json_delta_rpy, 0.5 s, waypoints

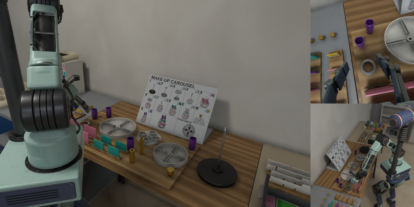R 67 582 117, 39 39 -84, 72 -70 1, 78. Base. Camera 159 -562 639, 25 88 -40, 97 -26 5

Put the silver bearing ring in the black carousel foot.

{"arm": {"position": {"x": 4.0, "y": -2.4, "z": -33.6}, "rotation": {"roll": 0.4, "pitch": -0.4, "yaw": 0.0}, "grip": 0.52}}
